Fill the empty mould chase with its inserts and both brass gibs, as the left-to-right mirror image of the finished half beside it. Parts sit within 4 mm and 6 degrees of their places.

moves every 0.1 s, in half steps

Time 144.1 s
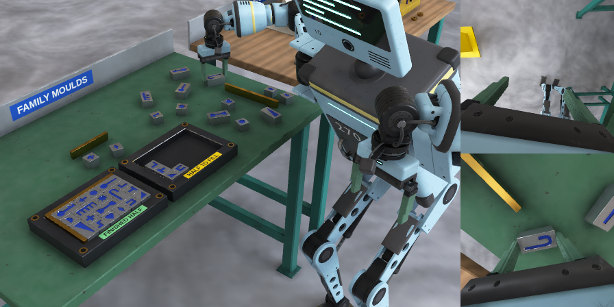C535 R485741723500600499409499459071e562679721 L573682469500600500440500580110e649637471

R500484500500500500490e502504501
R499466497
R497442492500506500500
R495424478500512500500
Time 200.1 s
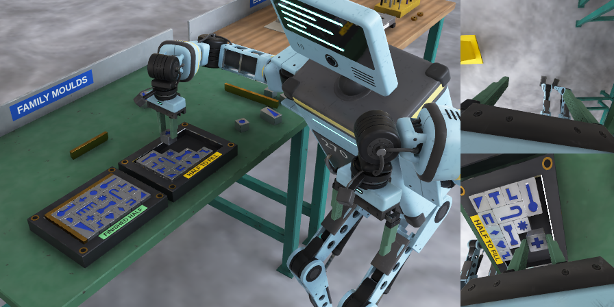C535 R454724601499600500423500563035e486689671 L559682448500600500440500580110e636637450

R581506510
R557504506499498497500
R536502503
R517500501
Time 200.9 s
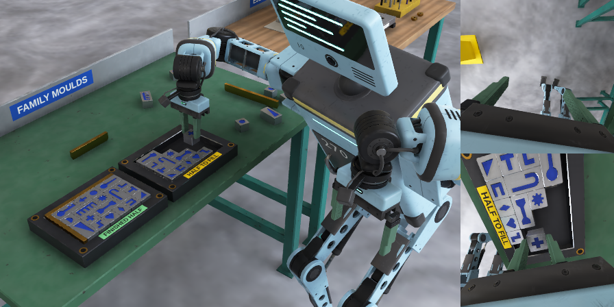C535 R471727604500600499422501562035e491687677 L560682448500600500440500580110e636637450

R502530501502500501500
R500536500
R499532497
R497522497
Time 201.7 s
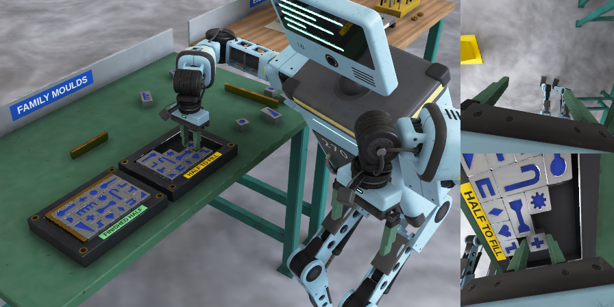C535 R470736603500600500422500562035e491688677 L560682448500600500440500580110e636637450

R500502500500500500508
hold
R500500500
R500498500499500497500
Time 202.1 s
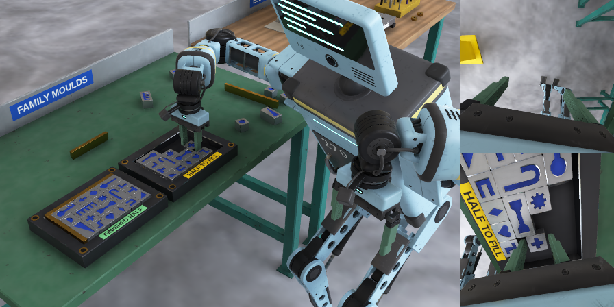C535 R470737603500600500422500562043e491688677 L560682448500600500440500580110e636637450

R500496500492500490500
R499494502484500482500
R501494503483500479500
R503494499486500483500
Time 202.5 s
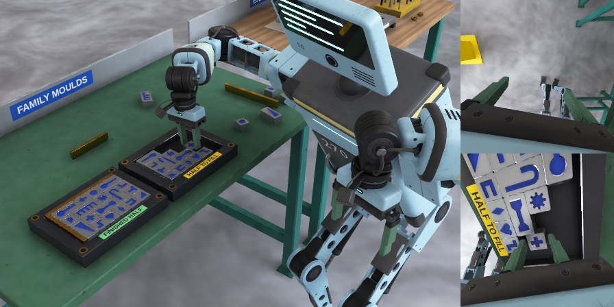C535 R470735603511599491423515562043e494687680 L560682448500600500440500580110e636637450

R511496490
R519498482
R519500482
R512500488
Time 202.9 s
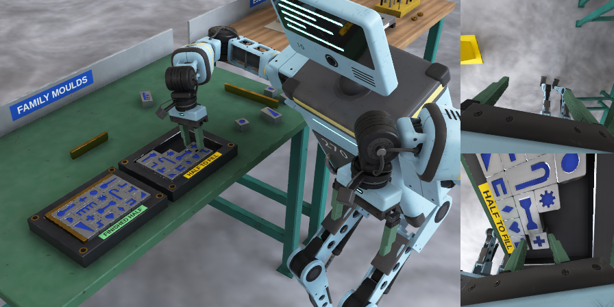C535 R473735600515598488423519561043e493687679 L560682448500600500440500580110e636637450

R504498495
R497494501
R497486503501500503500
R498480505504500506500
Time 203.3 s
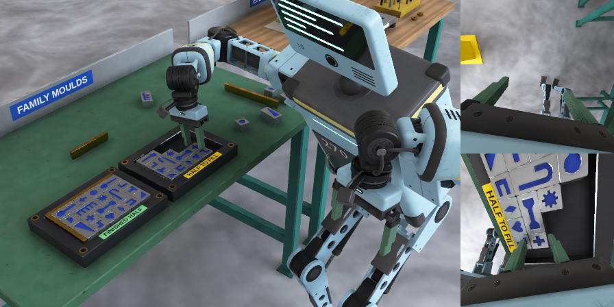C535 R474733600514598488423518561043e493687679 L560682448500600500440500580110e636637450

R491476516505504504500
R481476533504510502540
R467482560504516502500
R454488582505520502500e543482537
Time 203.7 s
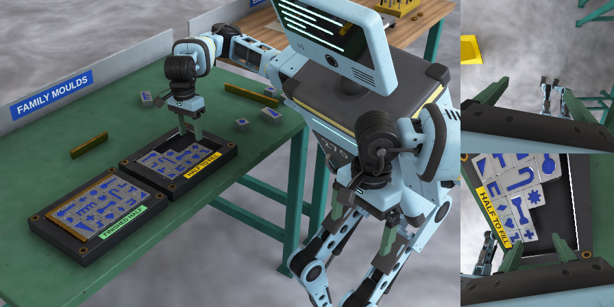C535 R469729607511599490427515567066e497684682 L560682448500600500440500580110e636637450

R445494598505522502500
R439500606504520502500
R437504612505520502500
R438504613505522502500
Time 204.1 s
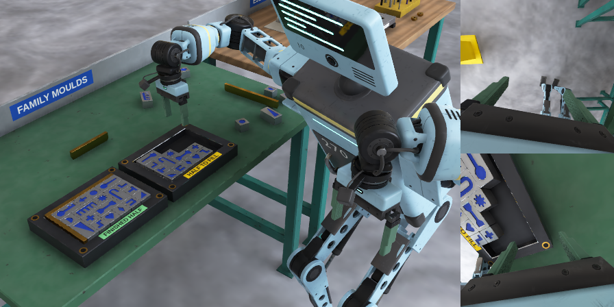C535 R458728627509599491437512577083e507680689 L560682448500600500440500580110e636637450

R439504611505522502500e523494512
R439506611507520503500e514502508
R437508610506520505500
R437510610505520504500
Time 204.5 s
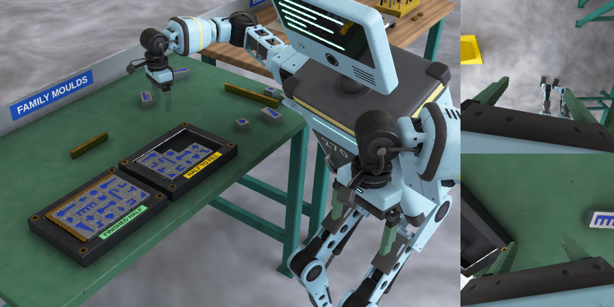C535 R443729655505600494452508587083e510679691 L560682448500600500440500580110e636637450

R437512610505520504500
R437512606506520505500
R446510592506520505500
R458510573505518504500
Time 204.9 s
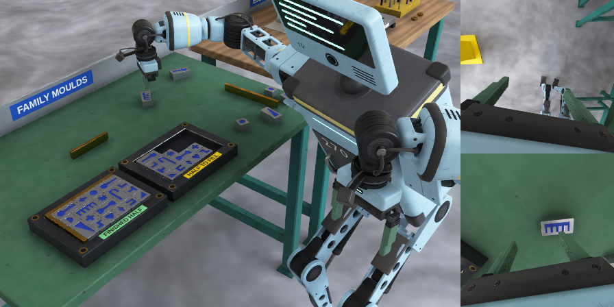C535 R430732677502600496466504594083e506680688 L560682448500600500440500580110e636637450

R471508550505514504500
R478504530505510504500
R487502514
R497502503502502501500
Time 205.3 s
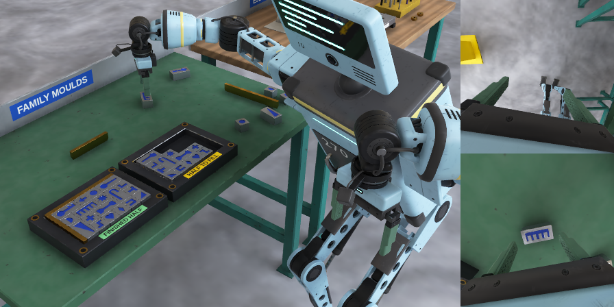C535 R425733686500600499474501596083e503681686 L560682448500600500440500580110e636637450

hold
R501500498500500500500
R498502499
R498514499
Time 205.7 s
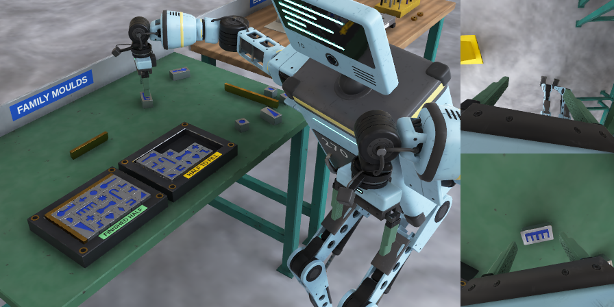C535 R425734686500600499474501597083e503682686 L560682448500600500440500580110e636637450

R500528500500502500500
R500534500e502508501
R500532500
R499522497
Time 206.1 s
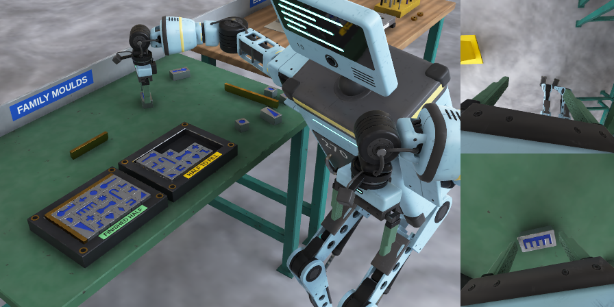C535 R425741686500600499475501597083e503683686 L560682448500600500440500580110e636637450

R500510500500500500460
R500504500500500500460
R500502500500500500460
R500500500500500500490
R500498500500500500490
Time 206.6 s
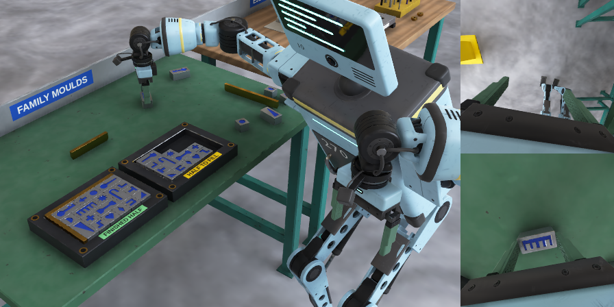C535 R425741686500600499475501597071e503683686 L560682448500600500440500580110e636637450

R500486500500500500490
R501466498500502500500
R504442491499508502500
R512424479500514500500
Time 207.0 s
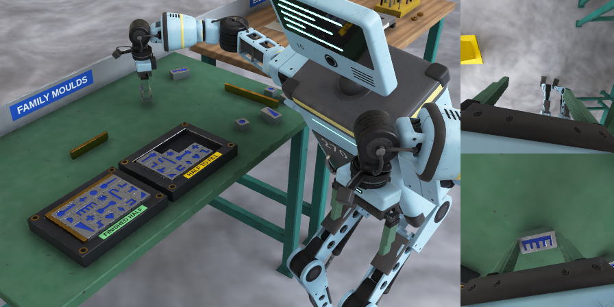C535 R426733684500600499479501598071e503682687 L559682448500600500440500580110e636637450

R526434448500522500500
R541456418500528500500e524492515
R550474404498530499500
R550486398498530499500
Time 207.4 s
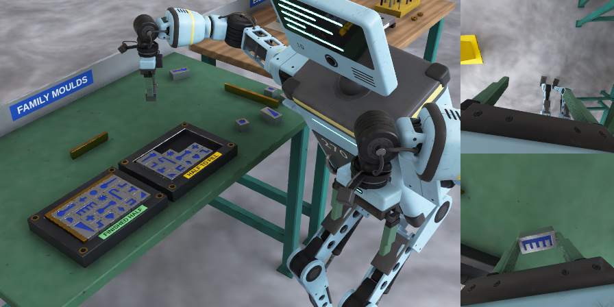C535 R435724667499600499500501600071e508680689 L559682448500600500440500580110e636637450

R553492397498530499500
R553494397500532500500
R553496397498532499500e495506498
R551498396498530499500
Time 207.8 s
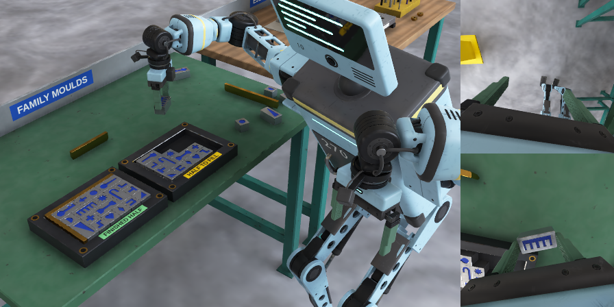C535 R446724644499600499523501597071e509679690 L559682448500600500440500580110e636637450

R551498396498530499500
R554500395499530497500
R554502395501530498500
R550502398500530500500
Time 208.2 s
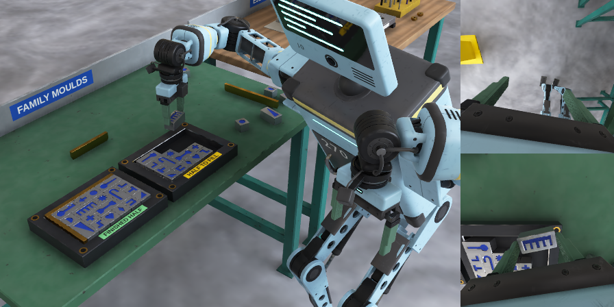C535 R458725622500600500545500589071e502682686 L559682448500600500440500580110e636637450

R545502409498528499500
R538504425498526499500
R526502446500522500500
R518500464500516500500
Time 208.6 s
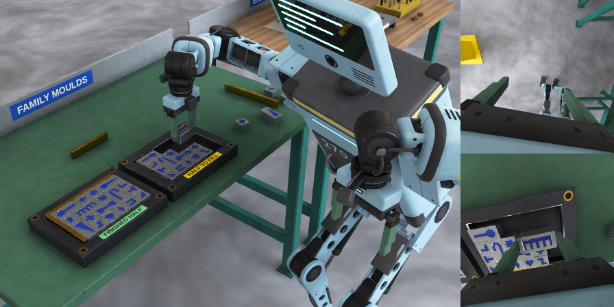C535 R465726607499600500561500580071e493686679 L559682448500600500440500580110e636637450

R510498483
hold
hold
R500506500
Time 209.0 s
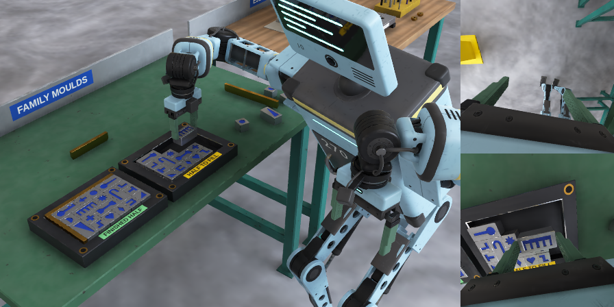C535 R466726606500600499562501578071e492687678 L559682448500600500440500580110e636637450

R500518500
R502530501
R502534501
R502528501
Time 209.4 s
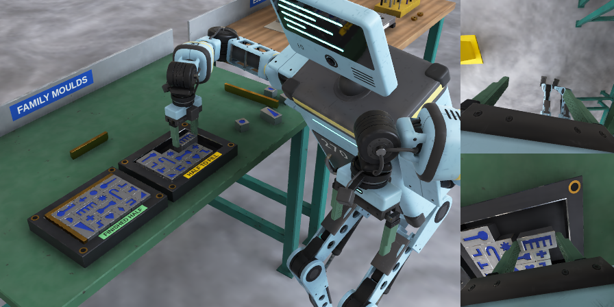C535 R466733606500600500562501578071e493687679 L559682448500600500440500580110e636637450

R503520499
R506510496
R504504495
hold
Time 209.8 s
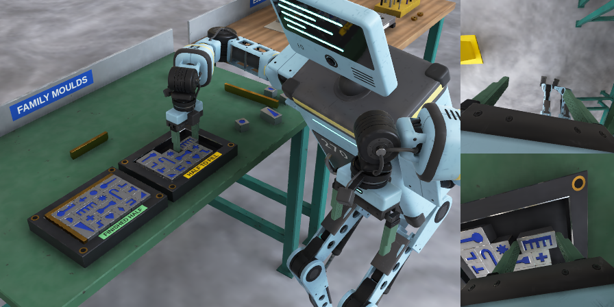C535 R466736606500600500562501578071e493687679 L559682448500600500440500580110e636637450

R503500499500500500510
R503498499500500500507
hold
hold
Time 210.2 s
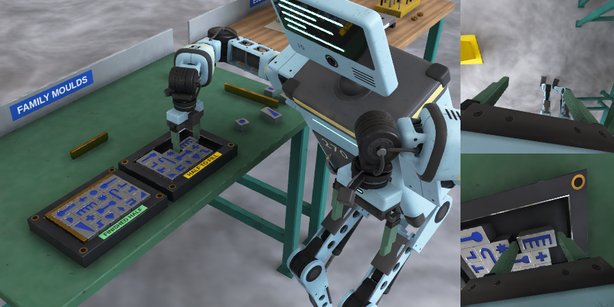C535 R467736605499600500562501578078e493687679 L560682448500600500440500580110e636637450

R499502502498500499500
R499498502494500504500
R499494502490500508500
R500492500489500510500
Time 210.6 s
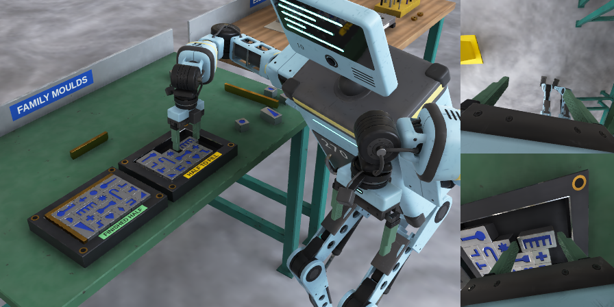C535 R467736606496600495562506578078e495686681 L560682448500600500440500580110e636637450

R499494497490500508500
R491498487
R484500477
R484500477
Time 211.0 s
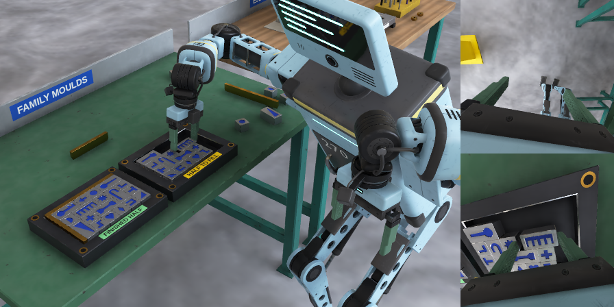C535 R464735603493599491562512578079e495686681 L560682448500600500440500580110e636637450

R490500484
R497498497
R503494503
R503486503501500498500
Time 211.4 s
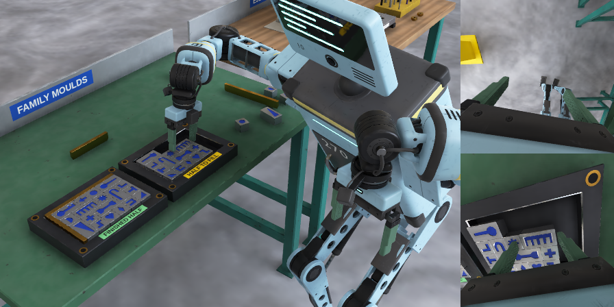C535 R464734602493599491562512578078e494687680 L560682448500600500440500580110e636637450

R500480504503498497500
R501478518503496497500
R501478538503494497469
R500486553506490496500
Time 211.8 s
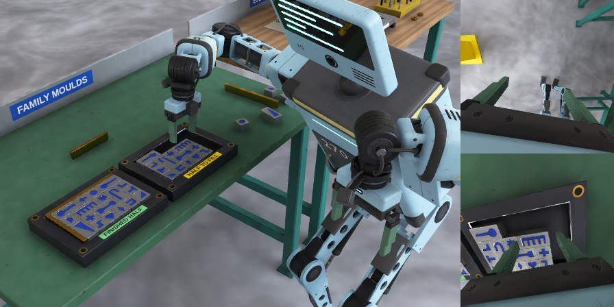C535 R464730606495600493560509580075e496685681 L559682448500600500440500580110e636637450

R500496559507488494500e532484526
R502504560507486494500e538486528
R500506559506486496500e539486526
R502508549505490498500
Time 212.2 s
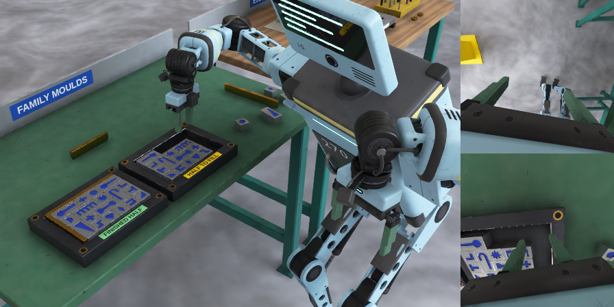C535 R464730621499600498551502586047e504681687 L560682448500600500440500580110e636637450

R501508536503494497500
R501504518
hold
hold
hold
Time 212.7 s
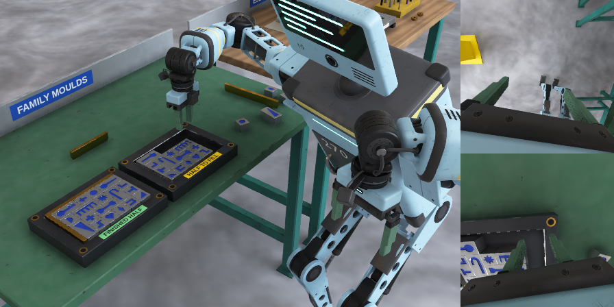C535 R464731624500600499549501587047e507680689 L560682448500600500440500580110e636637450

B501503494
B502508484
B504515473
B507521464
